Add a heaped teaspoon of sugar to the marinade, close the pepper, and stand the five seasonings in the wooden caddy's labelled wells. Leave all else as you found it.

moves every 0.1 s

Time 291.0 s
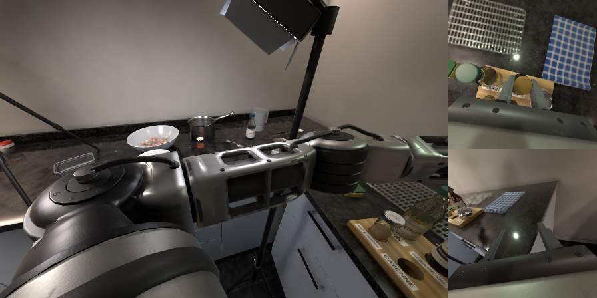C532 R621590139575531559562500421062e510582126 L639580290550586507514500401031e540538296 E555532

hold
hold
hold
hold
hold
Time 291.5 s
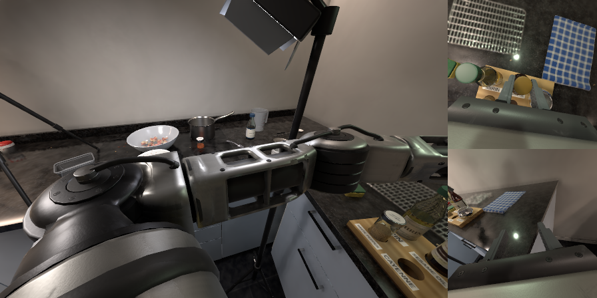C532 R621590139575531559562500421062e510582126 L639580290550586507514500401031e540538296 E555532

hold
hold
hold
L499500500
L499502500
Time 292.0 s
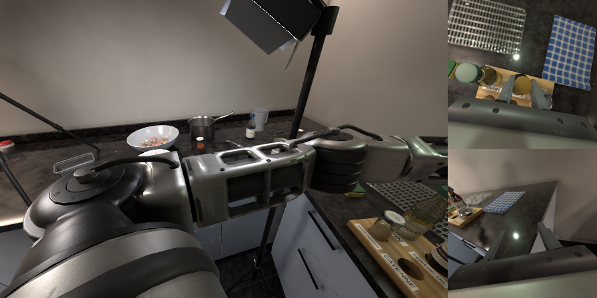C532 R621590139575531559562500421062e510582126 L639580290550586507514500401031e540538296 E555532

L500504500
L500504500
L500504499
L499505500
L499505500
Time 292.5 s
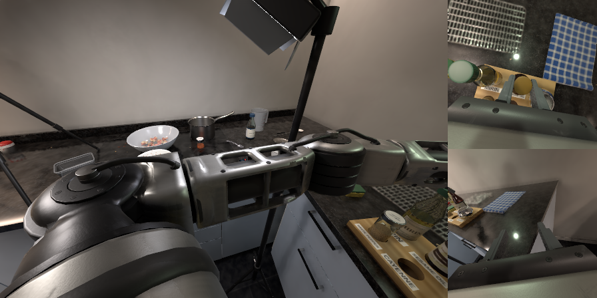C532 R621590139575531559562500421062e510582126 L639583290550586507514500401031e540540296 E555532

L500504500
L500504499
L500504499
L500504500
hold
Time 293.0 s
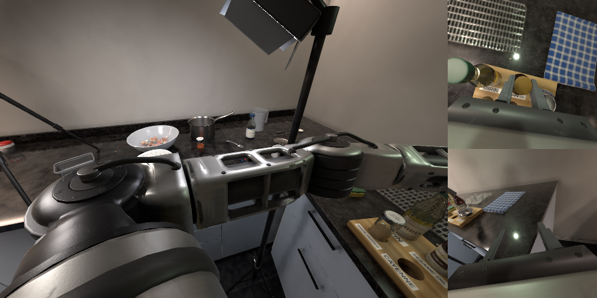C532 R621590139575531559562500421062e510582126 L639585290550586507514500401031e540541296 E555532

hold
hold
hold
hold
hold
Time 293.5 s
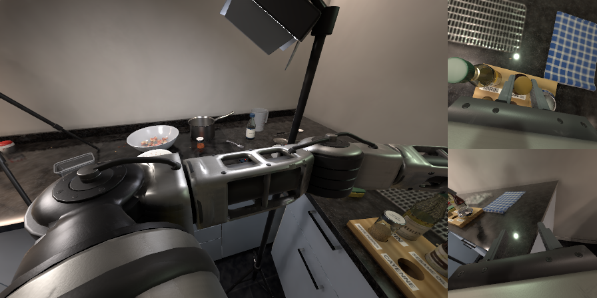C532 R621590139575531559562500421062e510582126 L639585290550586507514500401031e540541296 E555532

hold
hold
hold
hold
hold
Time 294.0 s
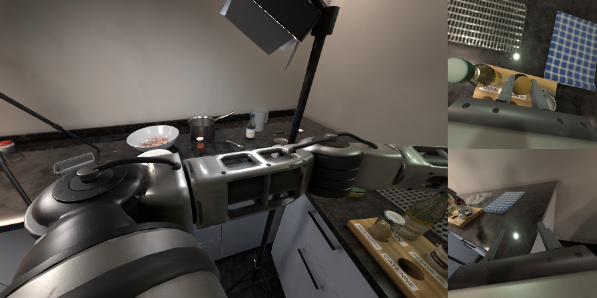C532 R621590139575531559562500421062e510582126 L639585290550586507514500401031e540541297 E555532

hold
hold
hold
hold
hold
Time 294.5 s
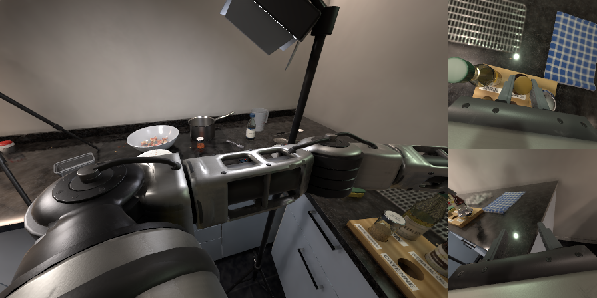C531 R621590139575531559562500421062e510582126 L639585290550586507514500401031e540541297 E555532

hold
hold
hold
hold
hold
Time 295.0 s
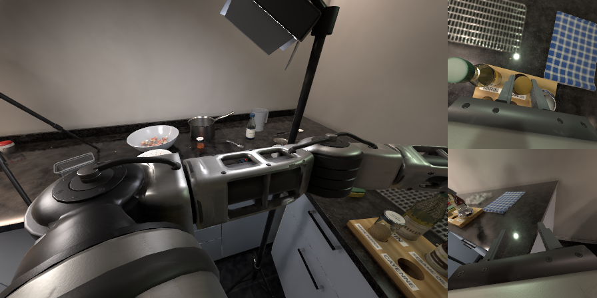C531 R621590139575531559562500421062e510582126 L639585290550586507514500401031e540541297 E555532

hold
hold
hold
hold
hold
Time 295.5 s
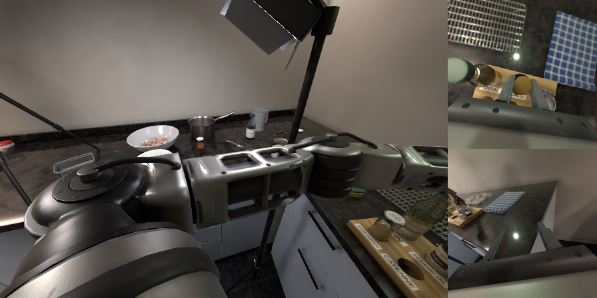C531 R621590139575531559562500421062e510582126 L639585290550586507514500401031e540541297 E555532

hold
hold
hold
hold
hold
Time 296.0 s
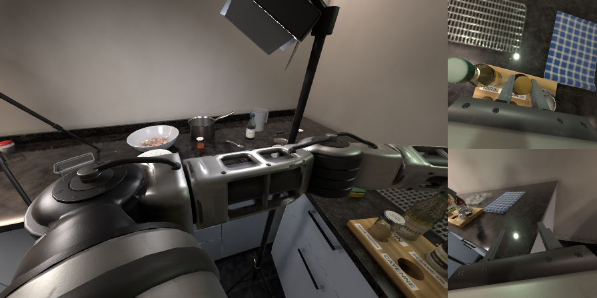C531 R621590139575531559562500421062e510582126 L639585290550586507514500401031e540541297 E555532

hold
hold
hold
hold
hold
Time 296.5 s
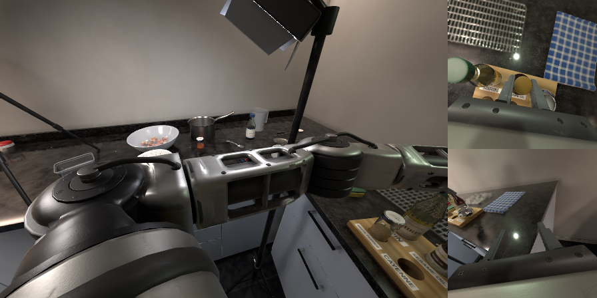C531 R621590139575531559562500421062e510582126 L639585290550586507514500401031e540541297 E555532

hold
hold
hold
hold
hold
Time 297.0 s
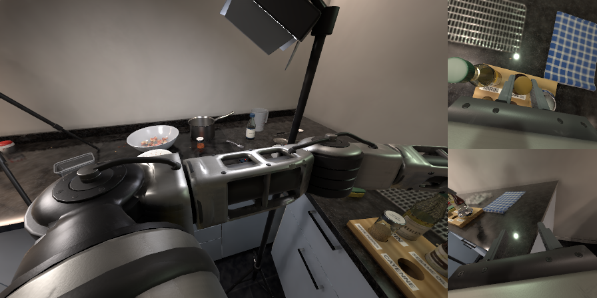C531 R621590139575531559562500421062e510582126 L639585290550586507514500401031e540541297 E555532

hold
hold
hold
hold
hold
